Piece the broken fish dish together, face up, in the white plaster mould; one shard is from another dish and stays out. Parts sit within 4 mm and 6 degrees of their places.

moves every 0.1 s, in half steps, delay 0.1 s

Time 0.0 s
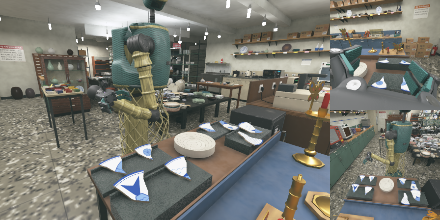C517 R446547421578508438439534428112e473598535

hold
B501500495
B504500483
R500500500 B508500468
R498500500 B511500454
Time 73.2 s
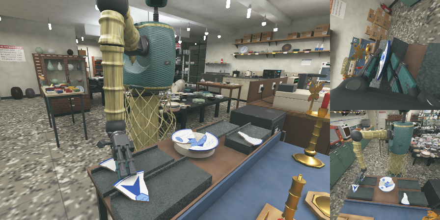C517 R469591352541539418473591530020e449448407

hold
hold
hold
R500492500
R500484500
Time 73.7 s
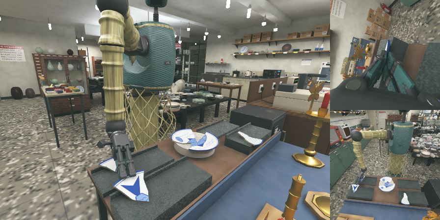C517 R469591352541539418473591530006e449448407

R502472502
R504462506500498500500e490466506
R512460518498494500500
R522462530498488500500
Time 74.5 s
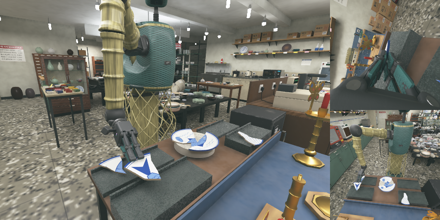C517 R475580361554540426467591525006e450436410

R553492572500438500500e526500504
R555496576500436500500
R557498578498436500500
R555502578500436500500
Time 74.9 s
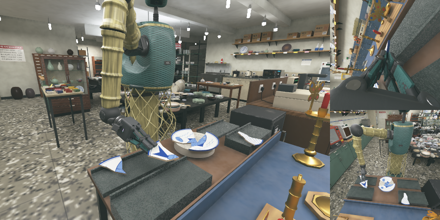C517 R487578377581539457460591508006e455435411

R553508576500436500500
R551510576500436498500
R549514574500438498500
R545518568500442500500
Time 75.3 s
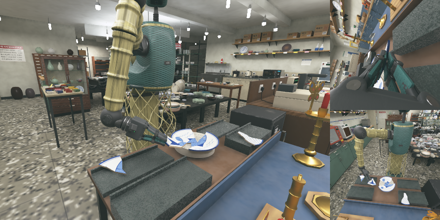C517 R498579393592539499461591489006e468439412

R541520562500452500500
R536522554500464500500
R528526542500476500500
R520526530500486500500
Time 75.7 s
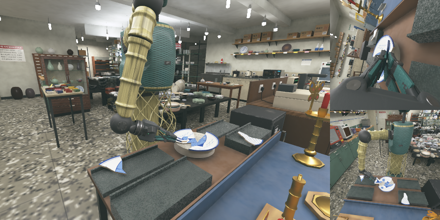C517 R507583406586539532468591476006e482446415

R512522518500494500500
R506516508
hold
R500502502
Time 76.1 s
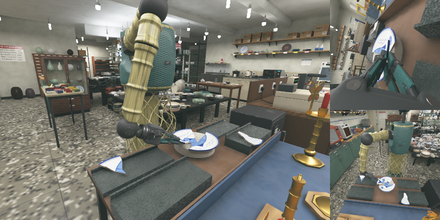C517 R510588411584539538469591474006e486450416

hold
hold
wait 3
R502508500500498498500
R506520500
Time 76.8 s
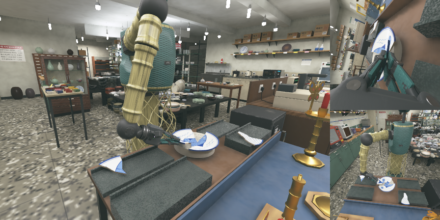C517 R510589411584539538469591474006e486451416

R508528500500498500500
R510530500500498500500
R510524504
R510512506
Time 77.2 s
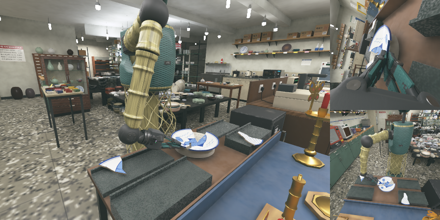C517 R512595411583538540470592473006e487458415

R508506506
R506508508
R504506504
hold
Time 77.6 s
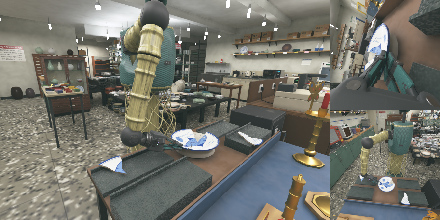C517 R513596412584538539471592473006e487459415

hold
R500500500500500500500
hold
hold
hold
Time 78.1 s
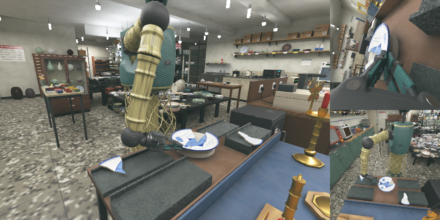C517 R513597412584537540471592474006e487459415

R500498500500500500500
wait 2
R500500502
R500500502500500500514
hold
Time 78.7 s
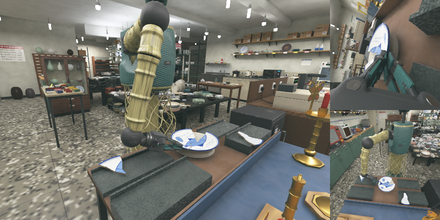C517 R513597412584538540471592474007e487459415

hold
hold
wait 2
R496498498
R488496494498500502500
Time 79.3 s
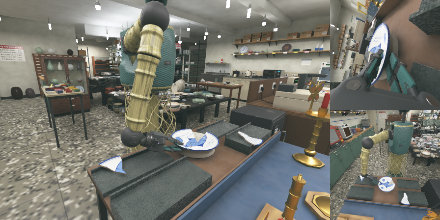C517 R513597412584538540471592474021e487459415

R476490488
R464484484500502502500
R450484482506508508500
R440484483514516514500
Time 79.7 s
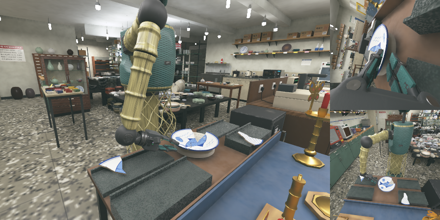C517 R507594409583539538469591474021e485457415

R438486485524528522500
R438490487534538532500
R438492489540548534500
R438492491542554534507
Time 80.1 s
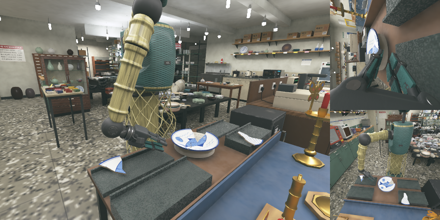C517 R493592405583549527448586504021e480451414

R436492491542558532500
R436492491540560528524
R436494493540564524500
R436494493540566520523
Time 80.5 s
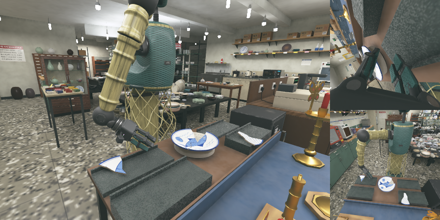C517 R478590403578562507445564554044e476444414

R436494491538566516500
R436496491536568514524
R436498493534570510500
R436498493530570506524
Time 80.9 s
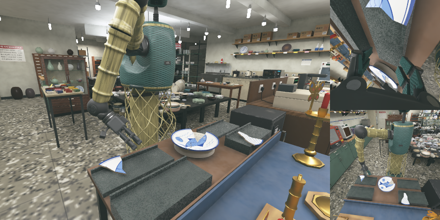C517 R464589401569571487478538590079e469437413

R434498493528572502500
R434500493528572500517
R438504491524570496500
R442506490520568494500
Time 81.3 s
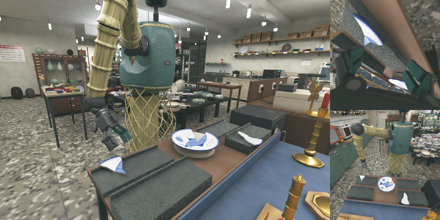C517 R449589399556576468531517594107e457431412

R444508488516558494500
R448512488510544494500
R458518486506530494500
R468520486504520496500
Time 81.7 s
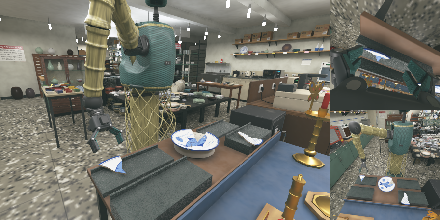C517 R436592396544577455568504573108e441432411

R482518490
R494514494
R500508498
R502502500500502500500
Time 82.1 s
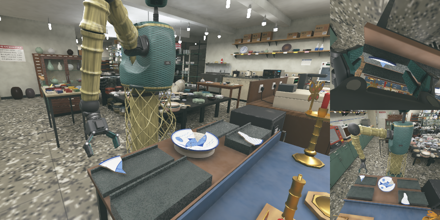C517 R433596394543578454571503571108e439434410

hold
hold
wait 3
R506506496
R510516490498498498500
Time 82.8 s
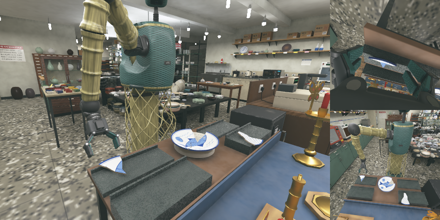C517 R433596394542578453572503570108e438435410

R514526486498498496500
R516530482500500494500
R514522486
R508514492
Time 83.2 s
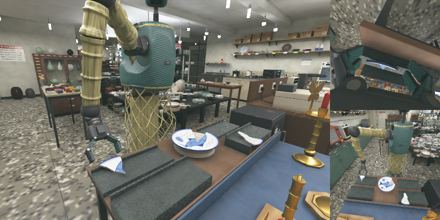C517 R437602391545576453571501570108e437441408

R508508496
R508506496
R504504496
hold
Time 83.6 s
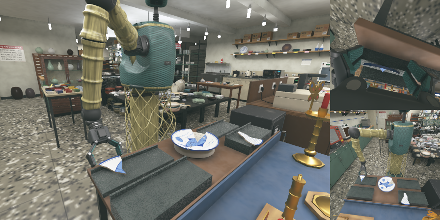C517 R438604390545576453571501570108e438443408

R500500502
R500498502500500500474
hold
hold
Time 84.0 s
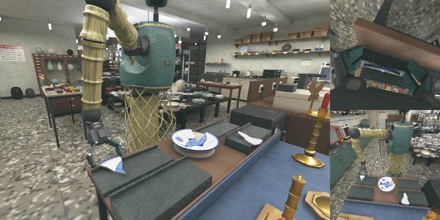C517 R438604389545576453571501570105e438443408

hold
hold
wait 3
R500492502
R500484502
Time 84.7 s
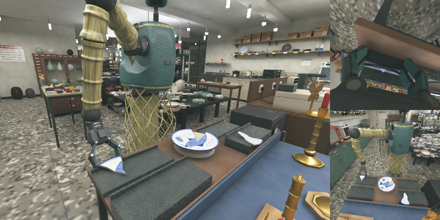C517 R438604389545576453571501570093e438443408

R504474502
R508466504
R518464514
R532468524498502500500
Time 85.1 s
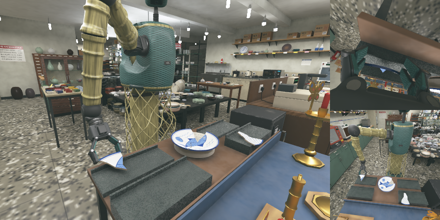C517 R439598390545576453571501570093e439438409

R550472536500506500500
R566472543500512500500
R580474553502518502500
R589478561502524502500
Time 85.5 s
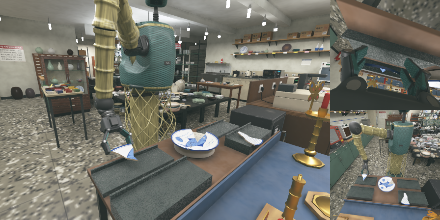C517 R451592398541576450576501565093e447431411

R597480567502530500500
R601482571502534500500
R603484573504536502500
R605486575504536502500
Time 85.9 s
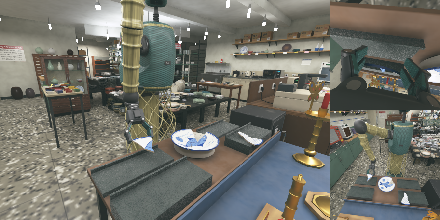C517 R473588413527577443589501545093e467427416

R605488575504534500500
R603490573502534500500
R603492571504536500500
R605494571504536500500
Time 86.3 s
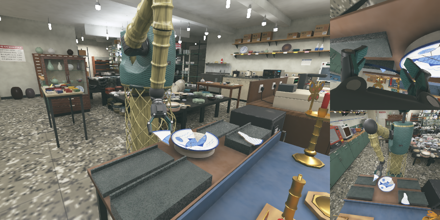C517 R496586429511579439598501519093e494425427

R605496573504536500500
R605498573504536498500
R603500571502536498500
R601502571502534500500e562506553
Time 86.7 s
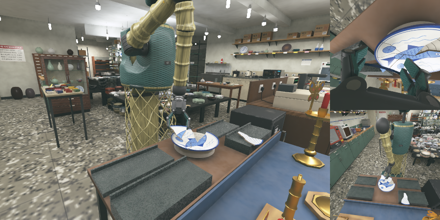C517 R519585445494580441600500491093e515423442

R597504567504530500500e548512542
R589506561504526498500
R576510553502520498500
R566514545500512498500
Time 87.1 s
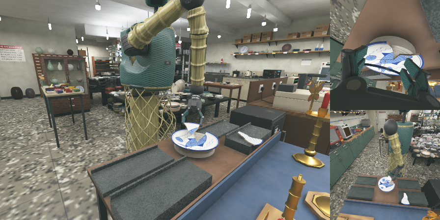C517 R540586460481581445595501469093e528426453

R552516534500506498500
R538518526
R522516516
R510512508500500500500
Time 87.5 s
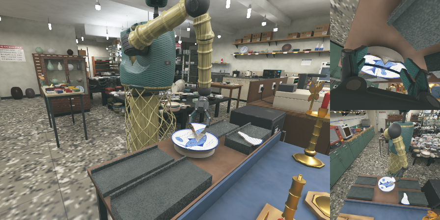C517 R551590467479581446593500465093e535432457

R504508502
hold
hold
R498498500
hold
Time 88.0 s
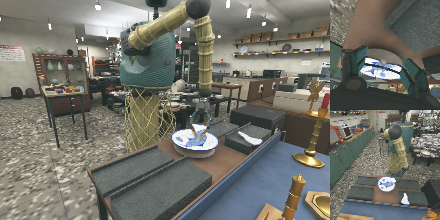C517 R552592467479582446593500464093e536434458

hold
hold
R500500498
hold
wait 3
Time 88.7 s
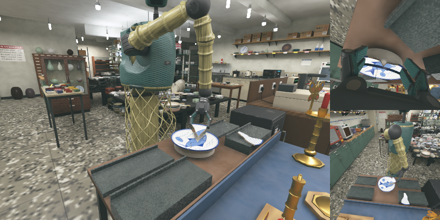C517 R551592467479582446593500464093e536434458

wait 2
R498506498
R496512496502500502500
R496516496
R498516496502500502500
R498514498
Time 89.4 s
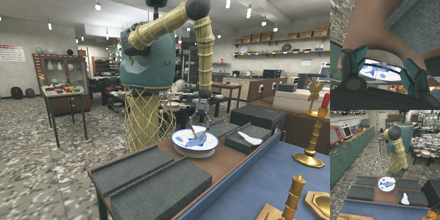C517 R551594466479582447593501464093e536436457

R500512500
R500510502
R500508502
R500506500
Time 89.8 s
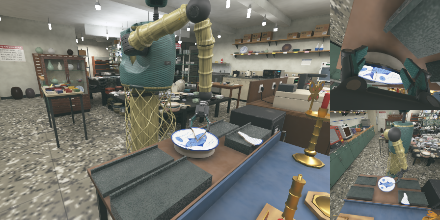C517 R551597466478582447593502464093e537439457

hold
hold
hold
R500498500500500500510
R500498500500500500509
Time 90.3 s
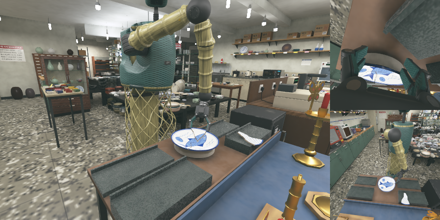C517 R551598466478582447593502464093e537439456

hold
hold
hold
hold
R504500510
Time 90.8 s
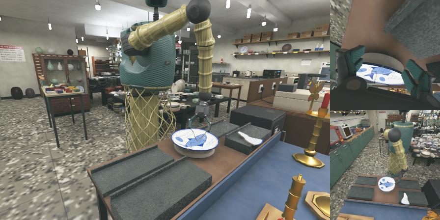C517 R551598466478582447593502465102e537439456

R506500518
R508500520
R508500518
R504500510498498498500
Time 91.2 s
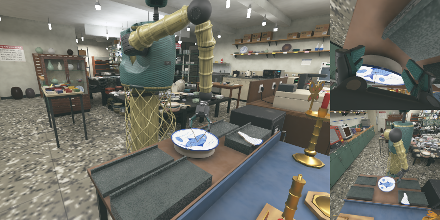C517 R552598470478582447593502464102e538440458

hold
R500498500500500500500
R500498500500502500466
R500500500500500500500
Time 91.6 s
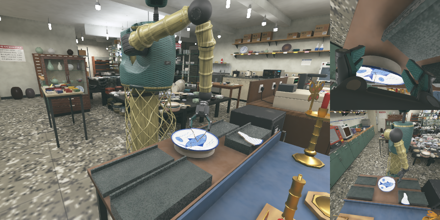C517 R552598470479582447594501465102e539440459

hold
hold
hold
R500500496
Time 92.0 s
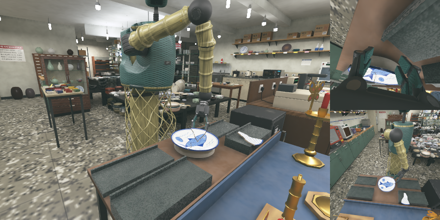C517 R552598470479582447594501465068e539440459

R498502494
R496502492
R496502492
R498502492
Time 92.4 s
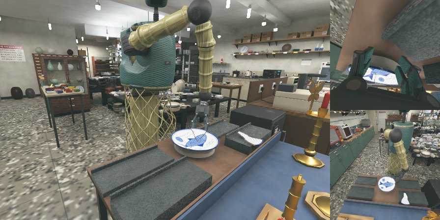C517 R552598469479582447594501465068e538440458

R498502494
R498500496
hold
hold
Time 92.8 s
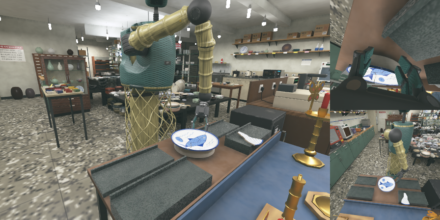C517 R552599468479582447594501465068e538440458

hold
R502494504
R502484508
R502472514
R500460520500500498500
